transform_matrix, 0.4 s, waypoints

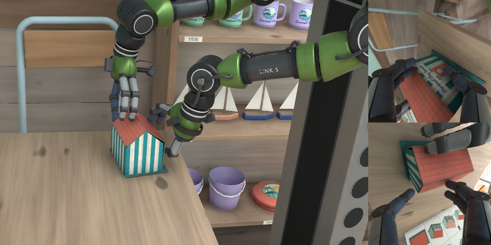R 426 -149 860, 18 45 -87, -4 89 45, 60, tips 0 -39 145, 12 39 146, -12 37 146. L 343 -106 817, 20 -75 -63, 4 65 -76, 57, tips 0 36 145, 12 -35 147, -12 -41 146. Base. Camera 802 922 1384, -41 -81 -43, -90 42 8
right matrix: -0.983 -0.045 0.177 0.426 0.041 0.891 0.452 -0.149 -0.178 0.452 -0.874 0.860; gripper: 0.060; thumb: 0.000 -0.039 0.145; index: 0.012 0.039 0.146; middle: -0.012 0.037 0.146
left matrix: -0.978 0.038 0.204 0.343 -0.131 0.648 -0.750 -0.106 -0.160 -0.761 -0.629 0.817; gripper: 0.057; thumb: 0.000 0.036 0.145; index: 0.012 -0.035 0.147; middle: -0.012 -0.041 0.146
base: 0.000 0.000 0.000

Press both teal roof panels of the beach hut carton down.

right matrix: -0.984 -0.049 0.169 0.426 0.032 0.896 0.443 -0.149 -0.173 0.441 -0.880 0.856; gripper: 0.059; thumb: 0.000 -0.038 0.145; index: 0.012 0.035 0.147; middle: -0.012 0.038 0.146
left matrix: -0.981 0.022 0.193 0.343 -0.132 0.654 -0.745 -0.106 -0.143 -0.757 -0.638 0.819; gripper: 0.047; thumb: 0.000 0.030 0.144; index: 0.012 -0.031 0.146; middle: -0.012 -0.034 0.147
